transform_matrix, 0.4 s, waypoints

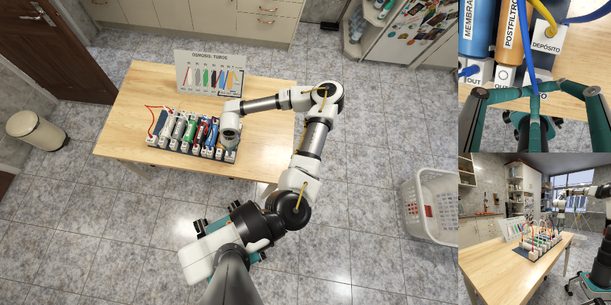R 402 -205 102, 2 -1 -100, -83 -56 -1, 0, tips 0 -2 197, 10 5 196, -4 3 196. Base. Camera 37 -29 1120, 33 -16 -93, -44 -90 0
matrix: 0.563 -0.826 0.017 0.402 -0.826 -0.564 -0.005 -0.205 0.014 -0.011 -1.000 0.102; gripper: 0.000; thumb: 0.000 -0.002 0.197; index: 0.010 0.005 0.196; middle: -0.004 0.003 0.196
base: 0.000 0.000 0.000

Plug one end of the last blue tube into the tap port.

matrix: 0.562 -0.827 0.006 0.402 -0.827 -0.562 -0.004 -0.209 0.006 -0.003 -1.000 0.100; gripper: 0.047; thumb: 0.000 0.021 0.188; index: -0.024 -0.014 0.183; middle: 0.028 -0.016 0.183
